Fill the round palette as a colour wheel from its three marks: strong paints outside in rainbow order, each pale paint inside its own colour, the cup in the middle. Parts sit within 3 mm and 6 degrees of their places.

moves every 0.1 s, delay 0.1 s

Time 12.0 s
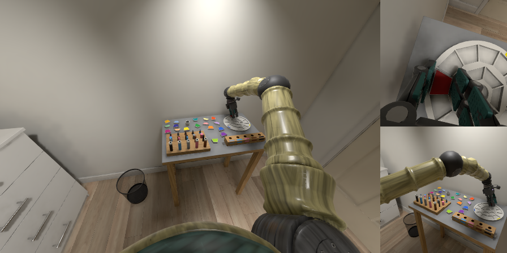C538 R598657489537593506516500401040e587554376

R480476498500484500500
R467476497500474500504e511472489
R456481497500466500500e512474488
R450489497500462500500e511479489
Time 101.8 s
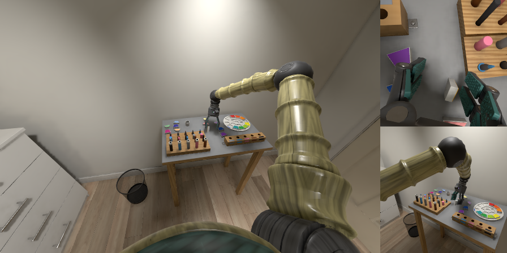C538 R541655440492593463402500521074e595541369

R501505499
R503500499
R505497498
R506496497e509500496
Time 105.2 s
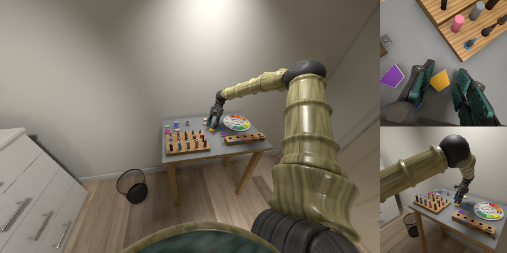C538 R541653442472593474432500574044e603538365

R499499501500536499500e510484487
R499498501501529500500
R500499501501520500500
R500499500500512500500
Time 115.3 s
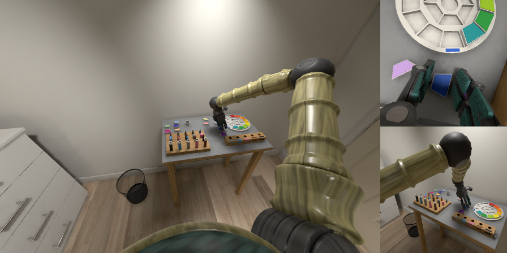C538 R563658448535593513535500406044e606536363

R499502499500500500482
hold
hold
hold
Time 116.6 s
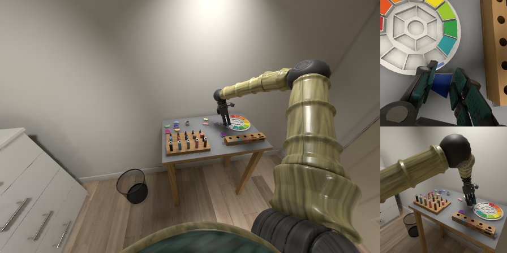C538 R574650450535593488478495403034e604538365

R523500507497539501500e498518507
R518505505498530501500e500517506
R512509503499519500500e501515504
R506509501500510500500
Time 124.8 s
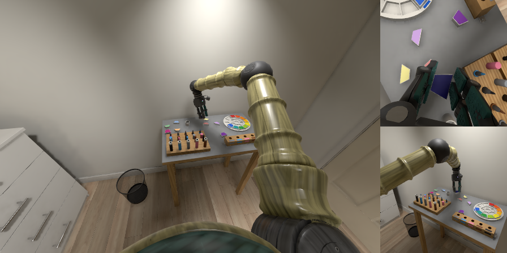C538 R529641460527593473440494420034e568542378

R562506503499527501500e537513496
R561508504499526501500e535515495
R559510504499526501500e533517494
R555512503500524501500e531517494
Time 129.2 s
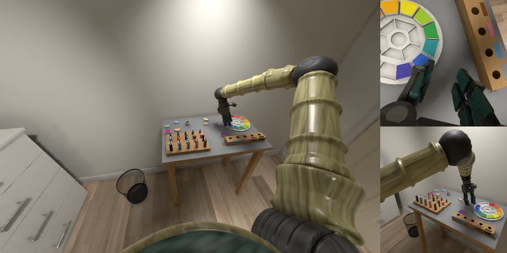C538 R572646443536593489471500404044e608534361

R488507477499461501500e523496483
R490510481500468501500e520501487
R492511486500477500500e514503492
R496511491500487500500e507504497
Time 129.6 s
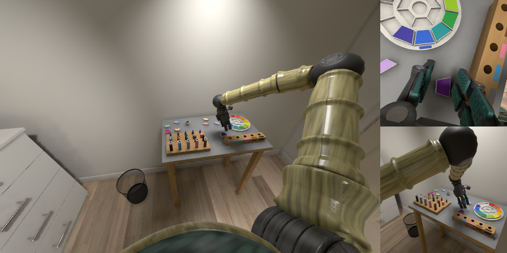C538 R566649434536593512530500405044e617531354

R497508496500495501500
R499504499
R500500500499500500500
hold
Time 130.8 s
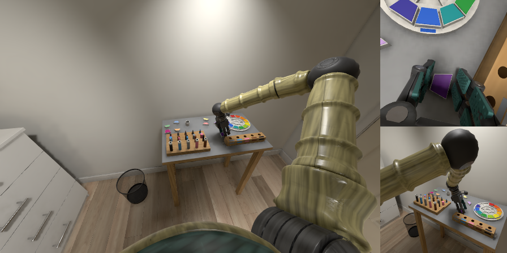C538 R565659431534593515542500409044e616534356

R500500500
hold
R500499500e503502499
R500493500e505501497
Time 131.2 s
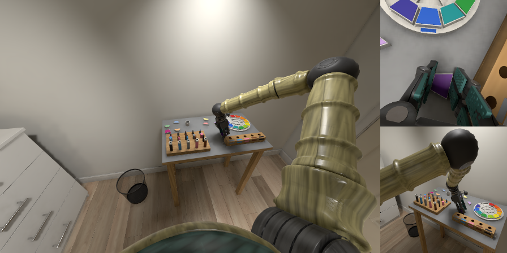C538 R565659431534593516542500409034e616534356

R500486501500501500500
R502480506499511500500
R505478513499523499500e487494506
R507481521499534499500e479498513
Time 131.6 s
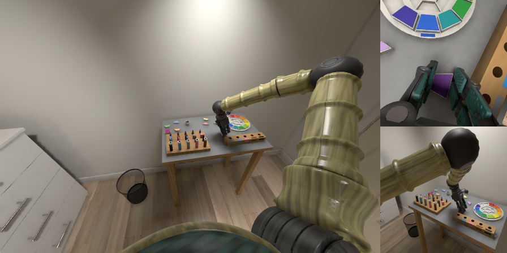C538 R565654432535593514536500407034e617533355

R510487525498541499500e475503517
R510490526498543500500e474508519
R509492526499543500500e476511518
R508493526499542500500e478516518
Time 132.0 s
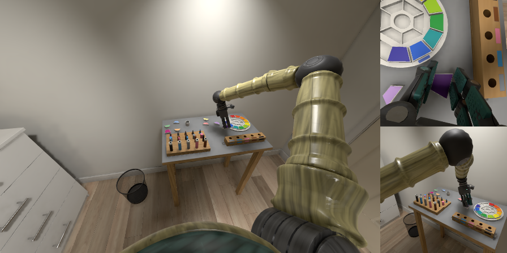C538 R570648442536593489479497402034e607535362

R509496526499542500500e481520517
R509497527499543501500e483523516
R509498526499543501500e486524514
R508499526500543501500e488525513
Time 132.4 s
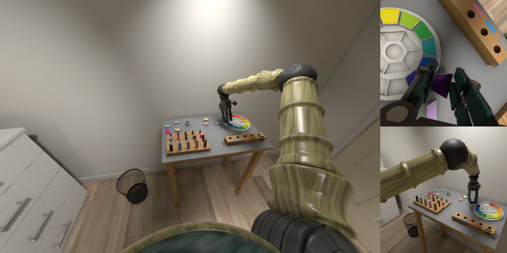C538 R574646454520592468424494435034e598543369

R508501527500542501500e490528511
R508503526500541501500
R507505525501539502500
R506507521501533501500
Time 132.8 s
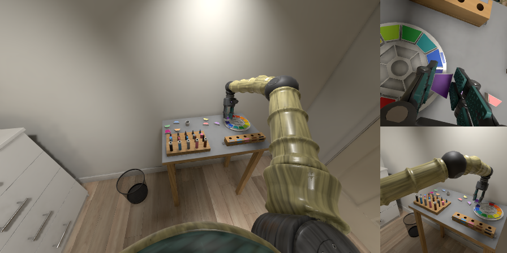C538 R578647465495592461401492493034e593555374

R505508516501526501500
R502509510501517500500
R501508505501508500500
R500504502501503500500
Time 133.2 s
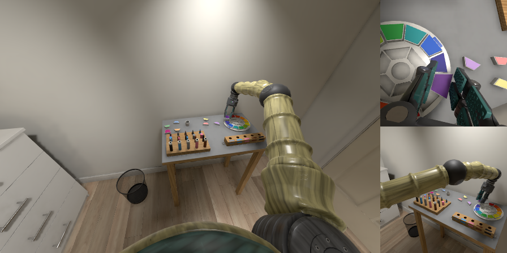C539 R580651473479592467406490533034e592563376

hold
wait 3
R499499499
hold
hold
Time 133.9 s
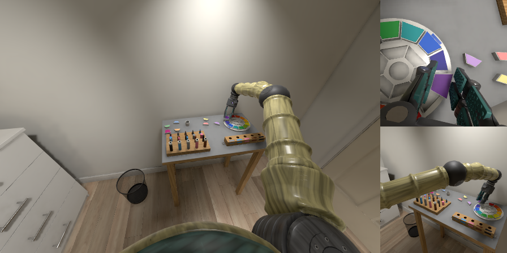C538 R580652474478592468407490535034e592564376

R499499499
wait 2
R500504499
R501509499500501500500
R501509499
R500506499
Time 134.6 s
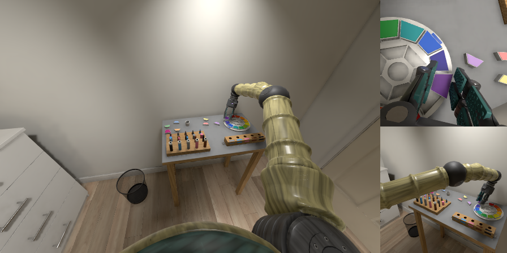C538 R580654473478592469407490536034e592565377

R501502498
R502500498500500499500
R500500499498500496500
R497502500497500492500
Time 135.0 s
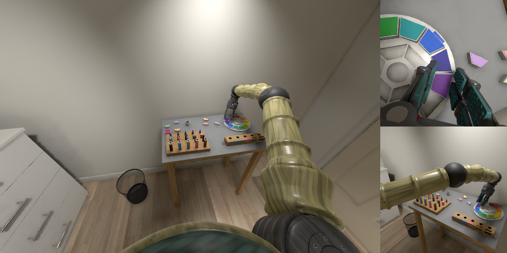C538 R581657473478592469407490536034e592566376

R496503501497500492500
R498502500
R499500499500500499500
hold
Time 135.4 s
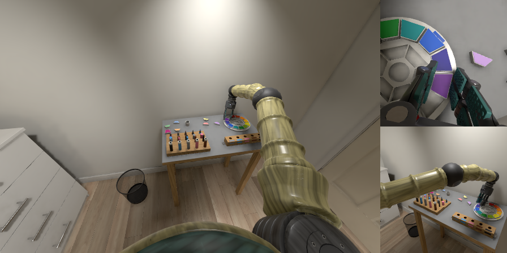C538 R580658473486593465407500537034e586568379

hold
hold
R499499499500500500510
R499499499500500500506
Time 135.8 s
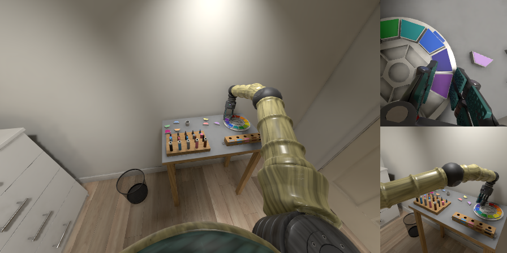C538 R580658473486593465407500537034e586568378

hold
R499499500
R500498500
R500493499
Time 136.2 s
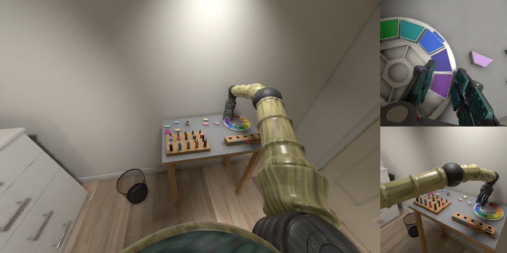C538 R580658473486593465407500537040e586568379

R497486498
R482481494500503500500e507482497
R466480490500507499504
R451483486499510499500
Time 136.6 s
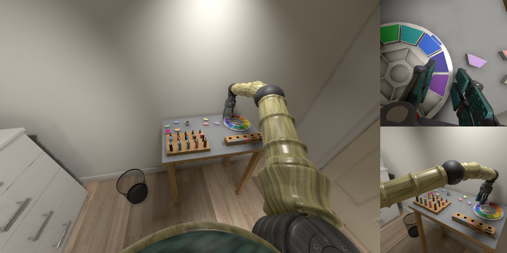C539 R577653472485593465408500538040e588563377

R441487483499512499500
R436491482499513499500
R436493481500513500500e496477496
R437494482500513500500e493481497
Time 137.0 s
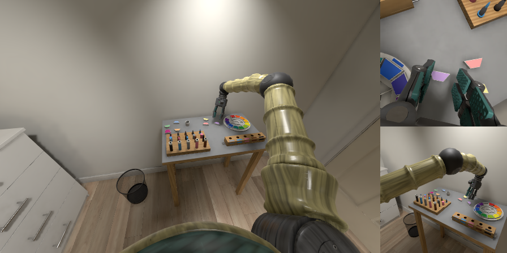C538 R553648466482593467415502553044e587550375

R438496483499513500500e488482497
R436497482499514500500e483483500
R435497482499514500500e480483500
R436498482499513500500e477485501
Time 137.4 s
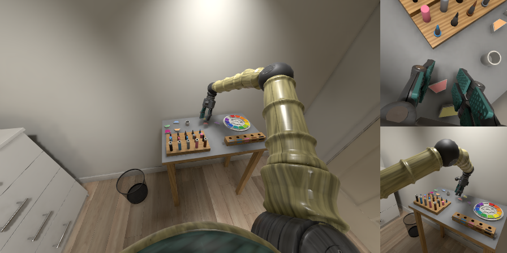C539 R526646458476593471427503569044e582541374

R436499483500513500500e475486501
R436501483500513500500e473488501
R436501482499513500500e470489501
R436501483499513500500e466489501
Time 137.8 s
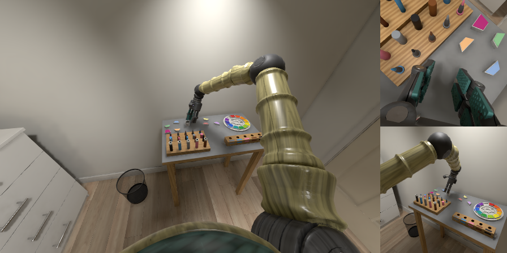C538 R498646450472593476442504581044e571535375

R437503483500513500500e464491501
R438505483500513500500e463492500
R442506485500512500500e463495500
R452508487500510500500e468498500
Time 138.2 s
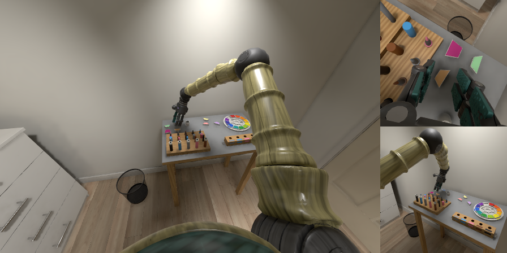C538 R471647443468593481459505591044e555530375

R463510490500508500500e474501500
R477510494500505500500
R488508497500503501500
R496504499500501501500
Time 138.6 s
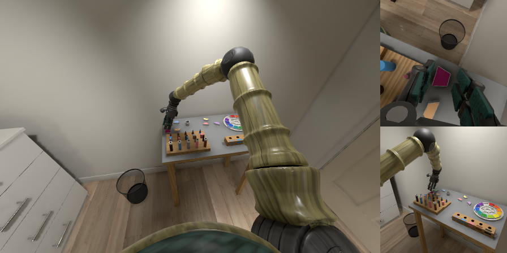C538 R454651438466593484470506595044e543530375

hold
hold
hold
R499508500
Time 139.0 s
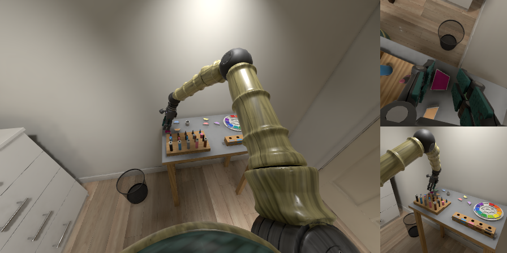C538 R453652438465593484471505596044e542531375

R498516499
R499518499
R500513500
R500506500
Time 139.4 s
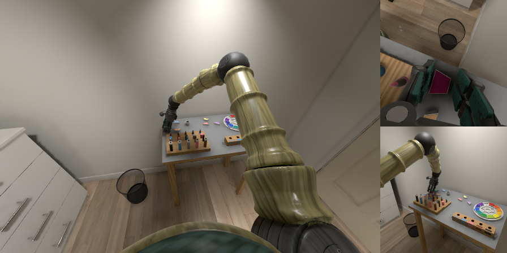C538 R453658438465593484471505596044e541534376

R500502499500500500482
R500501499
hold
hold
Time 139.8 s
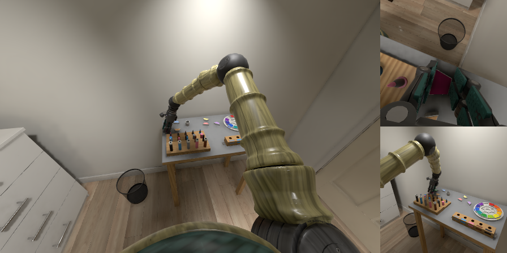C538 R453659438465592484471505596034e541535377

R500499500
R500493500
R501486500500499500500
R512478503500491500500
R525474507500481500500
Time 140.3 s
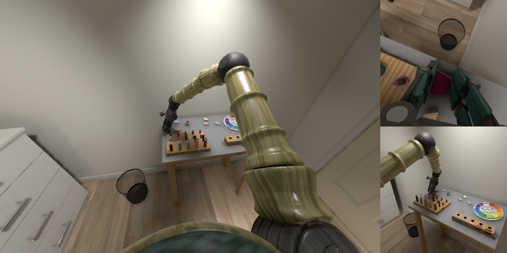C538 R453656438465592484470506595034e541534376

R538478511499471500500e523509504
R546485514498464499500e520519507
R550490515498462499500
R551492515499461499500
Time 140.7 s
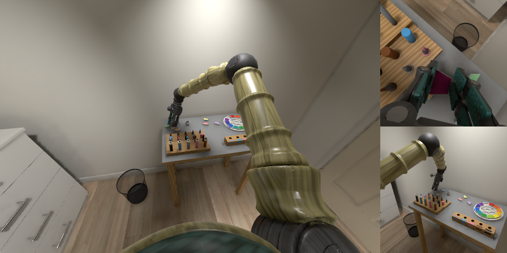C538 R468647442475593472436506577034e550536377

R551493514499461499500
R551494515500461498500
R551496516500460498500e504510503
R552497516500460498500
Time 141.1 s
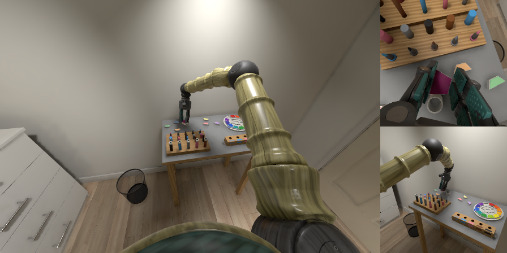C538 R491644449495592462405507530034e553542379

R553498516500461498500
R553498516500461498500
R552499517500461498500e515498497
R552499517501461499500e521496497
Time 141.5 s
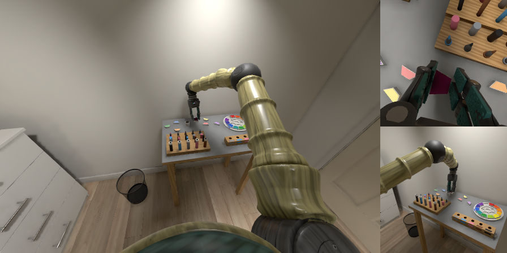C538 R514644456519592466404509472034e557544379

R552500518501461499500e524493495
R552500518501461499500e528491493
R552501518502461499500e534491492
R552502518502461499500e538491489
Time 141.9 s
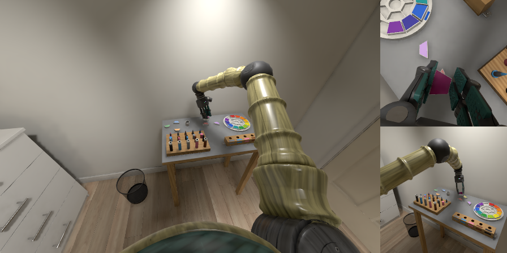C538 R536644464535592483435511425034e567541377

R552503518501461500500e541494488
R551503518501461500500e545497486
R551503519502461500500e549500484
R550505519502462500500e550504482
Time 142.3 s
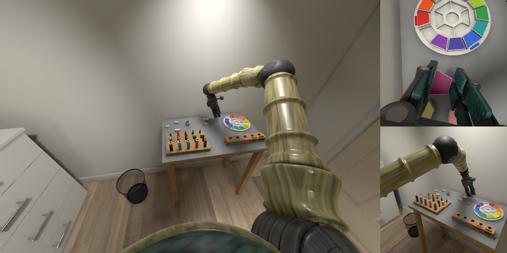C538 R559645473539592506487512402034e585539373

R549506519502462501500e550509482
R545508517502464501500e548514482
R538508514502470501500
R529509511501477500500
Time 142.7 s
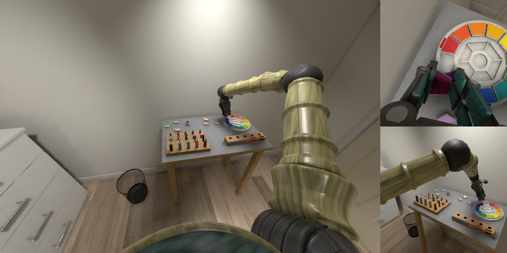C538 R579648481529592527540514410034e605543366

R518508508501485500500
R509507504501491500500
hold
hold
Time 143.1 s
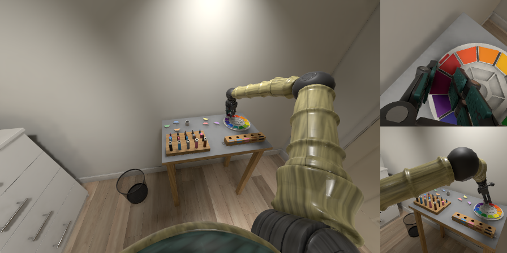C539 R588652484520592534562515423034e612547362

hold
hold
R499499499
hold
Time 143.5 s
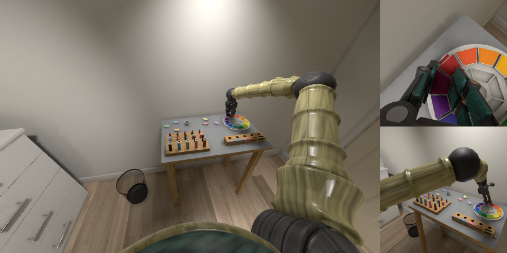C539 R587652484520592535562515423034e612547361

R499503499
R498507500
R499510501
R500509501
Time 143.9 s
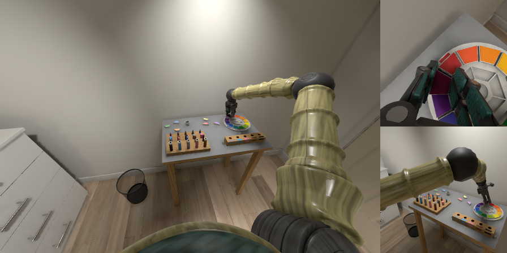C538 R588653485521591535562515423034e613548363

R501506499
R501501497
R501500497498500498500
R498502500494500495500
